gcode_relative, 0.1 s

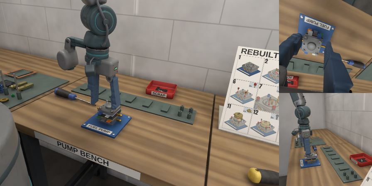R 398 -113 84, 3 8 -100, -2 100 8, 61. Base. Camera -52 -417 372, 85 30 -43, 36 -93 7

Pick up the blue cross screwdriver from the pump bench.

G91 G1 X5.8 Y18.4 Z2.5 A-0.4 B0.1 C8.8 S46.7
